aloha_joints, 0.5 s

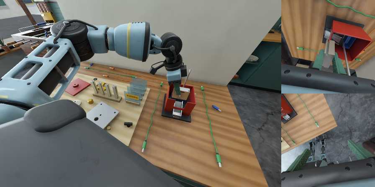R joints 147 54 -86 107 -57 115 -120, 379 -281 405, -1 1 -100, 0 -100 -1, 110. L joints 125 32 -101 93 -72 64 -16, 543 80 194, 10 -36 -93, 96 28 0, 24. Torso joints 453. Base. Head 32 45. Camera 155 43 520, 60 37 -71, 53 -85 0
[2.178, 0.558, -1.772, 1.618, -1.261, 1.125, -0.287, 0.22, 2.571, 0.950, -1.502, 1.860, -0.998, 2.000, -2.092, 1.00, 0.453, 0.000, 0.000, 0.000, 0.560, 0.789]

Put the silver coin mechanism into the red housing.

[2.138, 0.498, -1.778, 1.550, -1.282, 1.095, -0.293, 0.00, 2.571, 0.951, -1.502, 1.859, -0.999, 2.000, -2.093, 1.00, 0.453, 0.000, 0.000, 0.000, 0.560, 0.788]
